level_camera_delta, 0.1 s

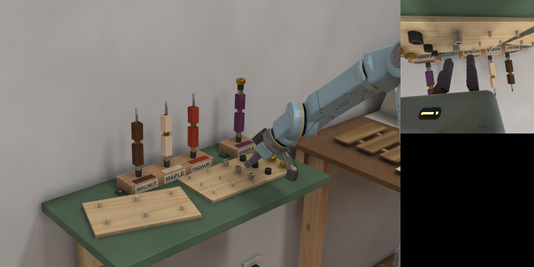R 135 655 1370, -57 75 34, -51 1 -86, 27. Base. Camera 1598, 0 39 92, 100 -1 0

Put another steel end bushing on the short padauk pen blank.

R501522501500500500500 B500500500
